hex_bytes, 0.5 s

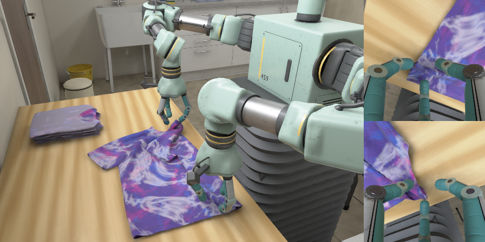R -33 460 851, 0 100 0, 62 0 78, 41, tips 0 -29 146, 25 14 146, -24 15 147. L 76 461 476, 1 100 0, -99 1 15, 42, tips 0 29 146, 25 -15 146, -25 -14 146. Base. Camera 509, 0 49 87, 100 0 0

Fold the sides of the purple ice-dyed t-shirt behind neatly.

8296495BF800800800B5580080080080080080080080080086091C623800800800B4C800800800800800800800800800800800800
